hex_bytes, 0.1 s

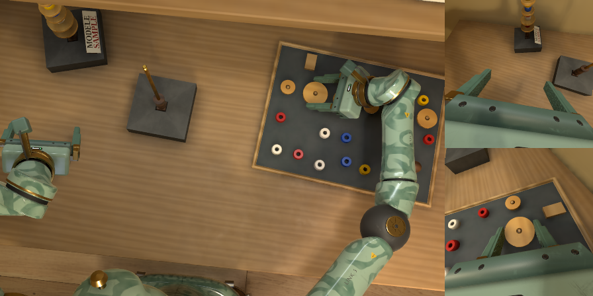R 226 1125 355, -67 71 21, 30 0 95, 59. L -350 936 215, -17 73 66, 97 24 -1, 110. Base. Camera 1154, 0 98 19, 100 0 0

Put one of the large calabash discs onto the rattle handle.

8607F479A8008008008C4800800800800800800000800800800
